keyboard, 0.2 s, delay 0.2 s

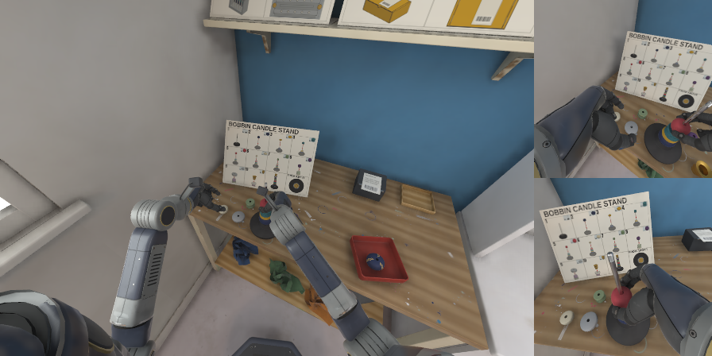R -4 567 441, -55 73 40, 60 1 80, 33, tips 15 23 124, 24 70 125, 7 70 125, -10 43 56, -22 42 51. L -159 510 413, 59 77 25, 39 0 -92, 37, tips 15 -11 125, 15 -82 125, 6 -43 74, -10 -40 66, -21 -39 59. Base. Camera 705, 0 70 71, 100 0 0

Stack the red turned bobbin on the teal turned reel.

R> z5 thumb 0 -4 0 index 0 4 0 middle 0 3 0 L> x1
